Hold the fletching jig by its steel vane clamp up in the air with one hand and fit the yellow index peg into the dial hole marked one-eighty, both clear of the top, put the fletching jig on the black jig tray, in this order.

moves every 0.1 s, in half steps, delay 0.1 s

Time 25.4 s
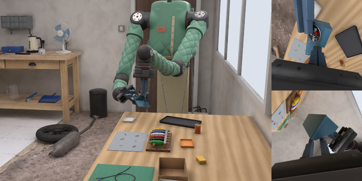C513 R498605692540478411569444546020e475621868 L510604684496597478598508519001e570587804

R499492504
R491488509
R482484516
R471480528 L508496503500498500500
R459478543 L519498504500494500500
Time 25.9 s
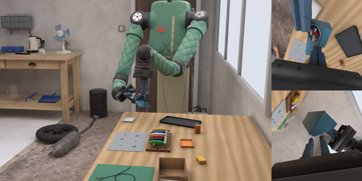C513 R495603694540477411569444546020e471622871 L510604684496597478598508519001e570587804

R448478555 L537506505500484498500
R447476559e450502538 L557512507500474498500
R456480552e460500531 L574518509500468498500
R468484538e474498519 L586520507500464496500
R486488520e494498503 L586522507500462496500
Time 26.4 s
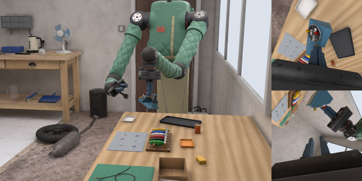C513 R483599707540478411569444546020e457623883 L523608686502597478592507538001e575594807

R497492508e507498491 L588524507501462496500
Re512500486 L586524509502462498500
L584522512501462496500
R500498502 L582524510500462496500
L578524508500462496500
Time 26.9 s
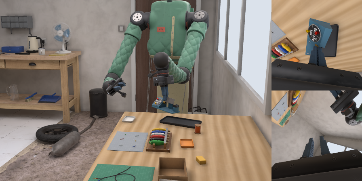C513 R482598709540477411569444546020e456623884 L547616688514597481571503570001e582602811

L568530510501462496500
R502496502 L553534507502466498500
L537532507502472498500
L525520505500480498500
L513508504500488498500
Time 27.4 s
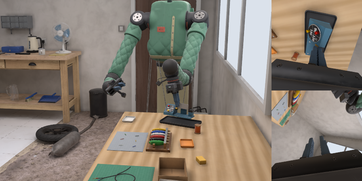C513 R481598709540477411569444546020e456623884 L560625689521597487549501587001e585605813

hold
L502494502
hold
R502496502
L500498502
L500504502
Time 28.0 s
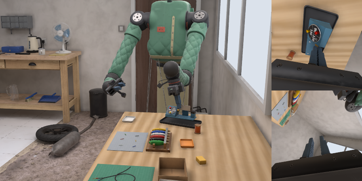C513 R482598709540477411569444546020e456623884 L560625689522597488548500588001e585605813

L502514502500502502500
L502524502
L502524502
L502518504
L502510502
